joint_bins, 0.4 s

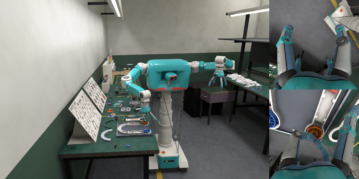R joints 67 45 -65 68 -101 83 59, 566 -290 847, 1 0 -100, -91 42 -1, 0, tips 0 -7 111, 94 0 111, 0 7 112, -96 0 108. L joints 64 81 -39 114 -78 106 -40, 394 359 1072, 0 0 -100, 0 -100 0, 126, tips 0 73 123, 73 0 123, 0 -73 123, -73 0 123. Torso joints 440. Base. Camera 1888 -414 1516, -95 3 -30, 4 100 -2

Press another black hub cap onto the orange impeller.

126 126 127 125 127 125 127 1 128 130 127 124 128 131 128 125 126 132 128 131 128 128 128 128 128 128 128 255 128 128 128 128 128 128 128 128 128 128 128 128 128 128 128 128
